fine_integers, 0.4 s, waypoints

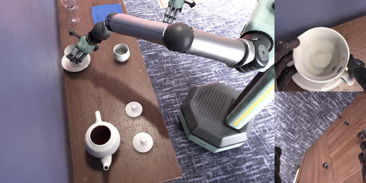R 484 37 910, 0 0 -100, 0 100 0, 126, tips 0 -75 145, 23 74 147, 0 74 147, -23 74 147. L 800 492 885, 65 22 -73, 32 -95 0, 78, tips 0 48 145, 23 -41 146, 0 -47 146, -23 -38 146. Camera 177 952 1697, 26 -44 -86, -86 -51 1
48436,3730,90960,1,-31402,21,12610,0,-7529,14510,2303,7362,14675,0,7362,14675,-2303,7362,14675,79980,49247,88528,-27816,-4565,-10936,7776,0,4823,14477,2303,-4065,14640,0,-4723,14638,-2303,-3800,14626

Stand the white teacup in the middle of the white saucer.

48361,3692,90933,-8,-31399,6,12610,0,-7528,14510,2303,7361,14675,0,7361,14675,-2303,7361,14675,81161,49413,88036,-27817,-4554,-11042,6298,0,3676,14499,2303,-3684,14590,0,-3712,14554,-2303,-3289,14576
